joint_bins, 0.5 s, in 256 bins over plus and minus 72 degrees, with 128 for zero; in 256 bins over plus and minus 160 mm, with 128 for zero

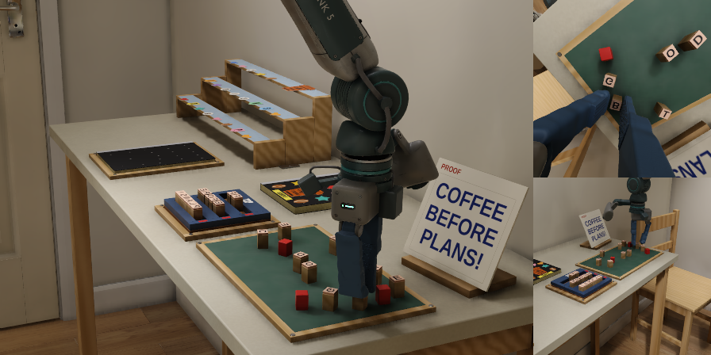R joints 24 57 91 1 33 45, 579 -244 31, 0 0 -100, 94 35 0, 21. Torso joints 266. Camera -233 -922 502, 66 69 -30, 73 -69 0

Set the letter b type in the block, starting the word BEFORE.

128 130 128 128 127 128 34 128
